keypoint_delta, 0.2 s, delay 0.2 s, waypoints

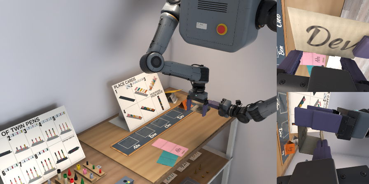R 408 766 1522, -76 0 65, -23 -94 -26, 0. L 336 811 1507, 0 100 0, 76 0 -65, 89. Base. Camera 1004, 0 42 91, 100 -1 0

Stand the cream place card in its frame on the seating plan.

R490509492502492501498506497 L500500499494500507504499498 B500500500
